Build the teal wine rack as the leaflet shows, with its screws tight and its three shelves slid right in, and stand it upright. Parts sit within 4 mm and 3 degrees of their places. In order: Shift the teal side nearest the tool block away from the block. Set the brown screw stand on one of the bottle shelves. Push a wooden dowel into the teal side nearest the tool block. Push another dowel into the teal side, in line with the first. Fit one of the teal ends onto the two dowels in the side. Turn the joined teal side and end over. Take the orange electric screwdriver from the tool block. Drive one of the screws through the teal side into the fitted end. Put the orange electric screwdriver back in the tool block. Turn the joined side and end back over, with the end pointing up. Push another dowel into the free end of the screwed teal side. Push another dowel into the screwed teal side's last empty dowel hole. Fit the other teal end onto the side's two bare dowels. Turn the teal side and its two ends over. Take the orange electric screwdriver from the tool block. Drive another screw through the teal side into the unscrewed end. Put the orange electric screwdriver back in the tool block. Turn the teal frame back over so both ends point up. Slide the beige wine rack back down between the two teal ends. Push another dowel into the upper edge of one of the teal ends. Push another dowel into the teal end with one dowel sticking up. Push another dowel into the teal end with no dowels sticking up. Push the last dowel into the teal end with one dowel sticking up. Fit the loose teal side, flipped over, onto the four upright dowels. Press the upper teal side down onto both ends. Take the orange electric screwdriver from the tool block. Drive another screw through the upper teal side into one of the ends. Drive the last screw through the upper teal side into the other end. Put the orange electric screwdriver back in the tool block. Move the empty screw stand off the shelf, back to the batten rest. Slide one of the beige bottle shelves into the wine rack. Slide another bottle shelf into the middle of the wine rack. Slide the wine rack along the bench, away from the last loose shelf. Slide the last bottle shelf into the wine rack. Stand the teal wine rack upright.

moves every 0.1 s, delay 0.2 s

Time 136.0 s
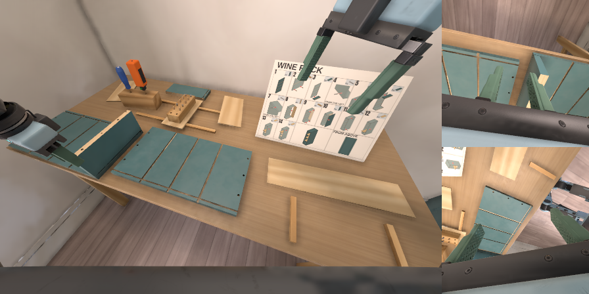C550 R549536309484598494534500406108e614505266 L405581302504600509406500534040e356544236 E500550

B483540497
B482540498
B482540498
B482541498
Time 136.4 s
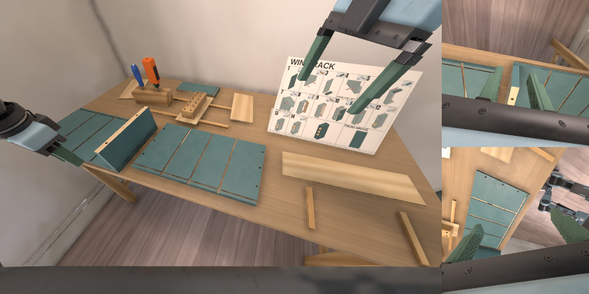C550 R549536309484598494534500406108e614505267 L405581302504600509406500534040e356544236 E500550

B482541497
B482541497
B482541497
B482541497
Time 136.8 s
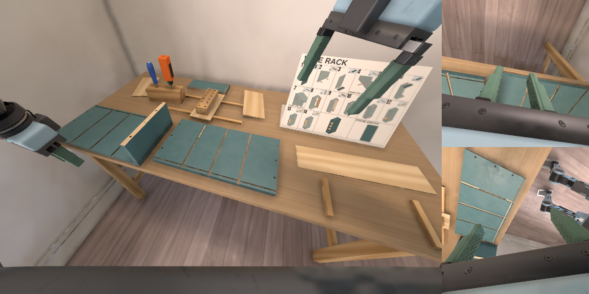C550 R549536309484598494534500406108e614505267 L405581302504600509406500534040e356544237 E500550

B482540498
B482540498
B482539497
B483539497
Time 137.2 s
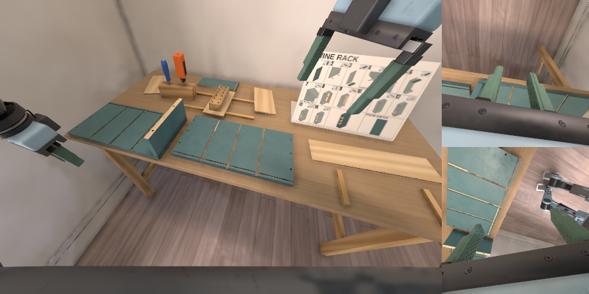C550 R549536309484598494534500406108e614505267 L405581302504600509406500534040e356544237 E500550

B483538498
B483537498
B484536498
B485534498
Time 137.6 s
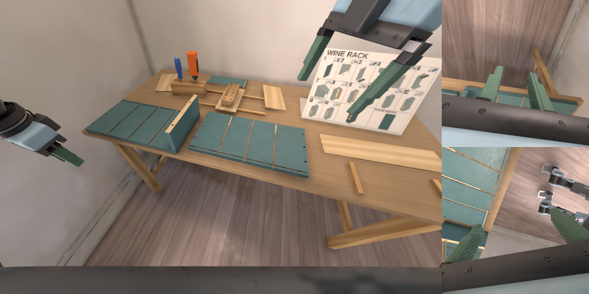C550 R549536309484598494534500406108e614505267 L405581302504600509406500534040e356544237 E500550

B485533498
B486532498
B487531498
B487529498
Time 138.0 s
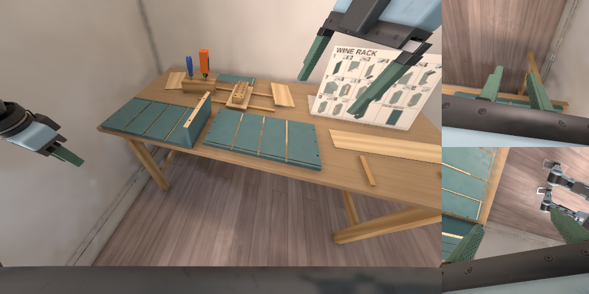C550 R549536309484598494534500406108e614505267 L405581302504600509406500534040e356544237 E500550

B488527498
B489525498
B489523498
B490522499
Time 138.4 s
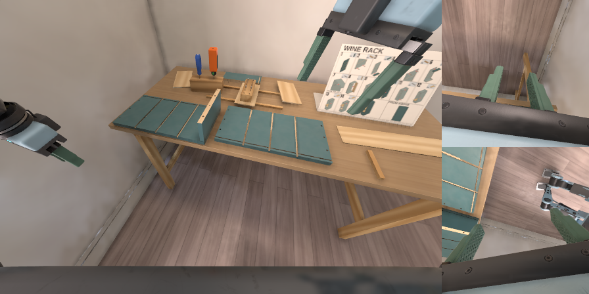C550 R549536309484598494534500406108e616505268 L405581302504600509406500534040e358544237 E500550

B491520499
B492518499
B493516499
B494513499
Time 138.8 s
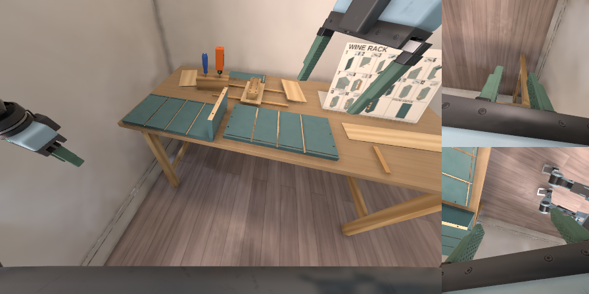C550 R549536309484598494534500406108e615506267 L405581302504600509406500534040e358544237 E500550

B495511499
B496509499
B497507500
B498505500
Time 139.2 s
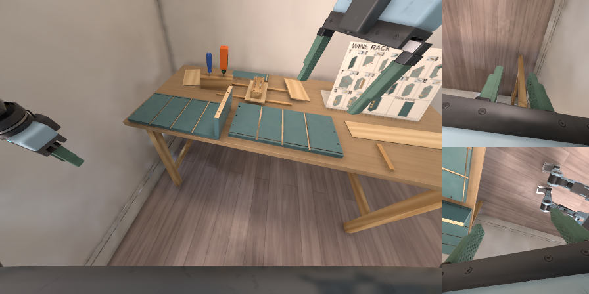C550 R549536309484598494534500406108e615505268 L405581302504600509406500534040e358544237 E500550

hold
hold
hold
R500501500e500505503 L500501500
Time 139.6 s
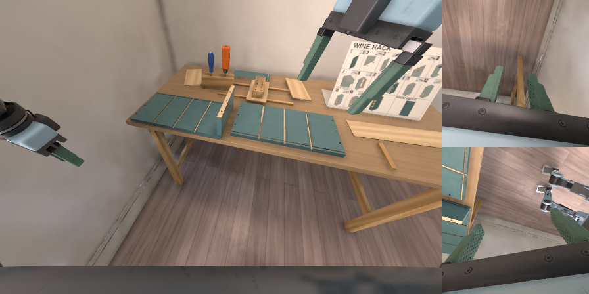C550 R549536309484598494534500406108e616505268 L405581302504600509406500534040e358544237 E500550

R499507500e500529515 L500507500e501513502
R499516501e497554525 L500516500e501526504
R501523502499500500500e494565528 L500523500499500500500e501535504
R501525501e491562524 L500524500e502536504
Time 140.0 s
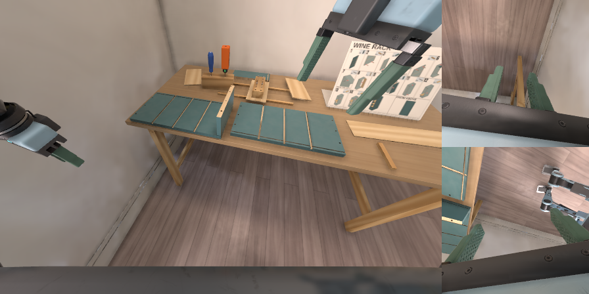C550 R548536309484598494535500406108e616516273 L405581302504600509406501534040e358548238 E500550

R500523499e494547516 L500523500e502533503
R499518499e497528507 L500518500e502529503
R500509499e499514503 L500509500e502526505
Le501515504
